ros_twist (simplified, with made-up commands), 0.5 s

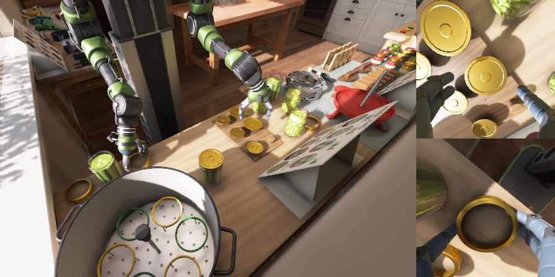R 242 -282 18, 0 0 -100, -64 77 0, 83, tips 0 -49 145, 12 51 147, -12 51 146. L 391 231 78, 0 0 -100, 75 67 0, 95, tips 0 57 145, 12 -56 147, -12 -55 147. Base. Camera 787 -332 641, -54 41 -73, 62 79 -2

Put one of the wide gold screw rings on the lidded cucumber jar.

right_twist: {linear: {x: 0.008, y: 0.008, z: 0.059}, angular: {x: 0.00, y: 0.00, z: 0.05}}
right_gripper: {position: 0.068}
right_thumb: {thumb_x: 0.000, thumb_y: 0.000, thumb_z: 0.000}
right_index: {index_x: 0.000, index_y: 0.000, index_z: 0.000}
right_middle: {middle_x: 0.000, middle_y: 0.000, middle_z: 0.000}
left_twist: {linear: {x: 0.000, y: 0.000, z: 0.000}, angular: {x: 0.00, y: 0.00, z: 0.00}}
left_gripper: {position: 0.096}
left_thumb: {thumb_x: 0.000, thumb_y: 0.000, thumb_z: 0.000}
left_index: {index_x: 0.000, index_y: 0.000, index_z: 0.000}
left_middle: {middle_x: 0.000, middle_y: 0.000, middle_z: 0.000}
cmd_vel: {linear: {x: 0.000, y: 0.000}, angular: {z: 0.000}}
